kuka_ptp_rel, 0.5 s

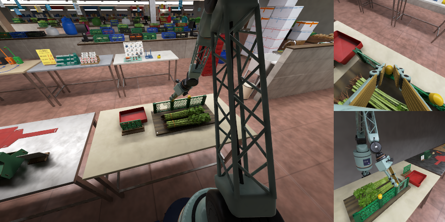R joints 14 42 113 -81 -21 -132, 894 -87 161, 52 23 -82, 41 -91 0, 31. Torso joints 221. Camera 61 189 797, 71 -19 -68, -25 -97 0

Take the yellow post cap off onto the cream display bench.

PTP_REL {A1 -0.09, A2 -1.42, A3 -0.08, A4 -3.78, A5 0.22, A6 4.11}
GRIP(0.0)
